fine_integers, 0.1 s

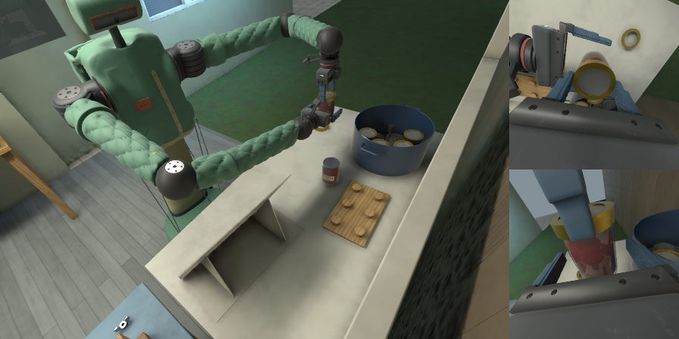R 602 547 992, -17 98 -14, 99 17 0, 110. L 604 542 1060, 0 0 -100, -21 98 0, 71. Base. Camera 1180 -261 1621, -60 40 -70, 66 74 -14
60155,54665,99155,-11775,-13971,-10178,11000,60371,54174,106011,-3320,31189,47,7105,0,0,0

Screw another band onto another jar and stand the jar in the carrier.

60527,52702,99137,-11777,-13970,-10179,11000,60577,54405,106197,-3664,31156,41,6143,3,2,1
